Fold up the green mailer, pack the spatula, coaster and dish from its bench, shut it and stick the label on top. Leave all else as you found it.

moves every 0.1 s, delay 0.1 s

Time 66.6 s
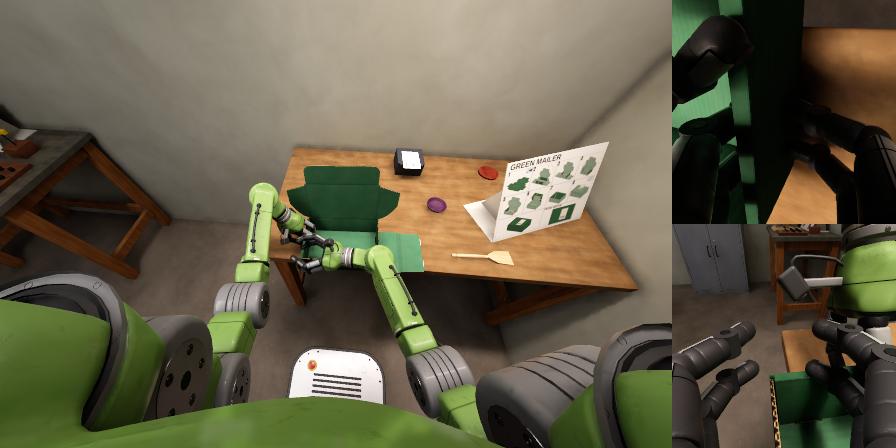C555 R467665334405522522521496598043t518471647i518530647m482526645r482470647e545628250 L470683357542591498410542507004t519508642i518489645m482489645r482509643e447627282

Rm500508503
hold
R501516497m500509503 Lt500486493i500526485m500526485r500476487
R502506500m500510503 Lt500490495i500522488m500522488r500480490
R504494504495501499500 Lt500492497i500519491m500519491r500484493
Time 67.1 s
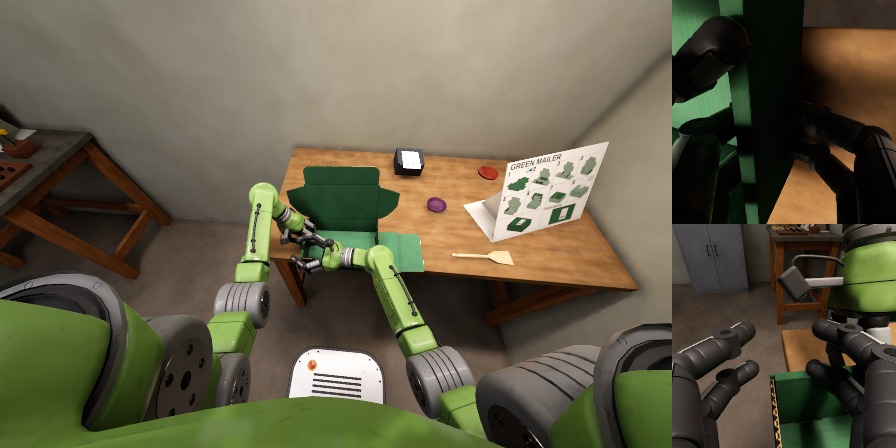C555 R467665334405522522521496598043t518471647i518530647m482526646r482470647e545628250 L470683357542591498410542507004t519508642i518489645m482489645r482509643e447627282

R512486509496500497500m500510502 Lt500493497i500517492m500517492r500486494
R523481514497498496500m500509501 L501505497499500500500t500495499i500516493m500516493r500488496
R535485516498495494500m500499499 L502504497500500505500i500515493m500515493r500490496
R543491516498493493500m500495499 L503502497500501510500t500496499i500514494m500514494r500491497
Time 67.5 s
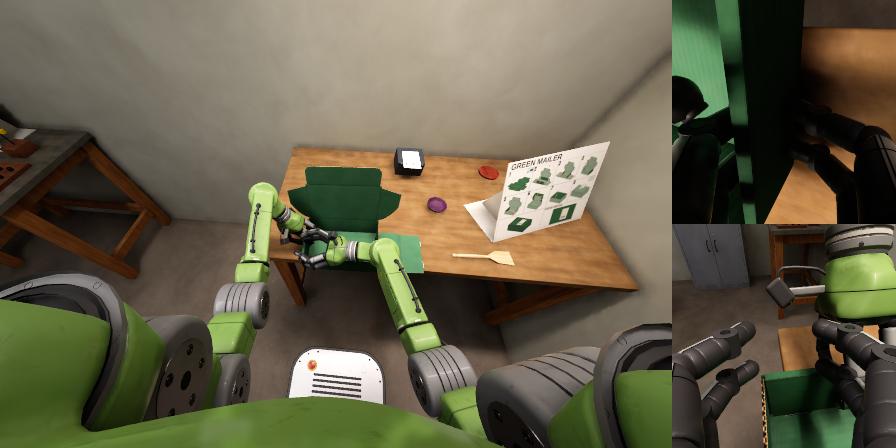C555 R472660336406527520521499598043t518471647i518530647m482536649r482470647e546626250 L470682356542591497410542507005t519509643i518488645m482488645r482509643e447626281

R547493517498492491500m500494499 L504500497500502513500m500513494
R548494516498492491500m500496499 L504499497501502514500i500513494r500491497
R548495512499493492500 L504498497501501514500t500496498i500512495m500511495r500491497
R549497506499495493500 L503497497501501513500i500511495
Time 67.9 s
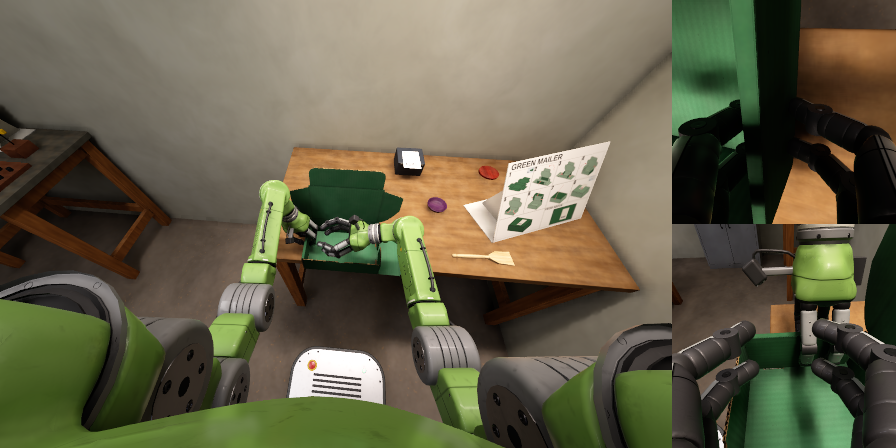C556 R490657343408538510511500599043t518471647i518530647m482531647r482470647e547622260 L471682356527596498404527509005t519510644i518489645m482489645r482510643e450626280

R549500497499499495500 L501497494501501508500
R549502489500502497500 L499498491500500503500i500510496m500509497
R548504484500504499500 L499499488m500508497
R548504484500505500500 L499499489500499500500i500509496
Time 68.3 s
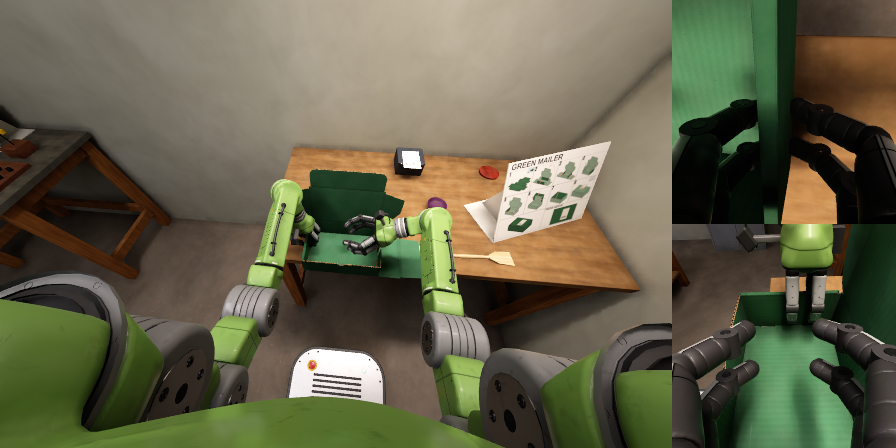C556 R510657343410544508509500600043t518471647i518530647m482530647r482470647e552619262 L471682354515599498402515509005t519511644i518489645m482490644r482511644e452626278

R547504484500505500500 L499500493
R547505484500504500500
R548505484500504500500
R545504485500504500500
